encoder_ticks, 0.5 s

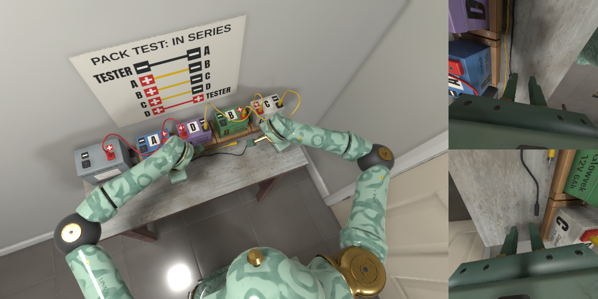R joints 100 51 -83 107 -150 120 -89, 560 -287 73, 20 -22 -95, 96 24 15, 24. L joints 114 19 -98 91 -128 112 -56, 562 91 84, 12 17 -98, -99 2 -11, 24. Torso joints 195. Base. Camera 255 54 922, 36 -17 -92, -36 -93 4
3187,2625,1100,3270,338,3416,1035,24,3342,2267,929,3083,591,3319,1413,24,195,0,0,2048

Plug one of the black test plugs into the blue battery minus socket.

3290,2491,910,3119,365,3360,989,24,3365,2222,787,2969,566,3347,1239,24,195,0,0,2048
